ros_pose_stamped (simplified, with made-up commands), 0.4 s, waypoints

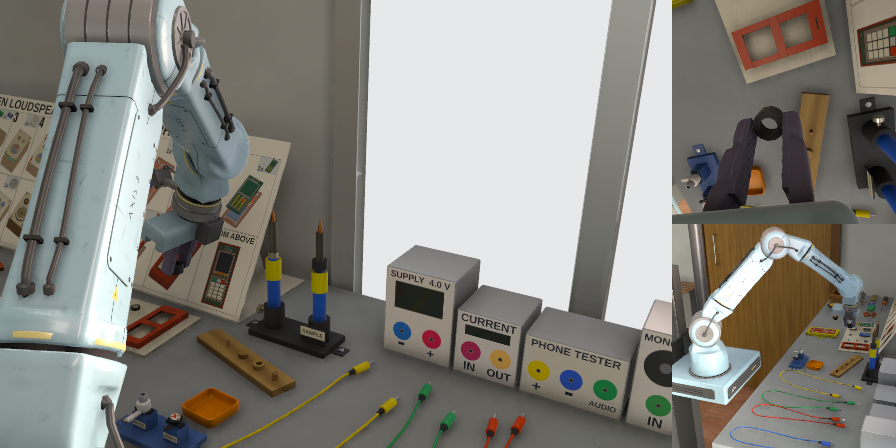R 553 317 145, 2 36 -93, 100 -4 0, 22. Camera -170 -381 568, 80 48 -35, 52 -85 2
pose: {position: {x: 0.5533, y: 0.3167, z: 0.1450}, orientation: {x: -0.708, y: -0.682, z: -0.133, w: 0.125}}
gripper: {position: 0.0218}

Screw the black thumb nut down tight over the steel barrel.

pose: {position: {x: 0.6585, y: 0.2440, z: 0.2393}, orientation: {x: -0.570, y: -0.802, z: -0.104, w: 0.149}}
gripper: {position: 0.0122}
